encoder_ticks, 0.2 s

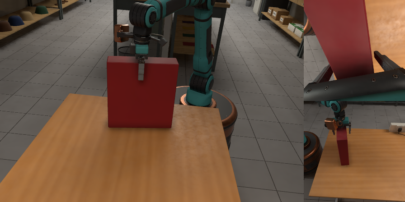R joints 28 14 82 0 84 53, 718 -347 265, 0 0 -100, 99 16 0, 110. Camera 1724 -234 709, -87 -5 -50, -9 99 6
2364,2210,2978,2047,3002,2650,110

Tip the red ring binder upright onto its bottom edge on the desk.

2364,2210,2950,2047,3030,2650,110
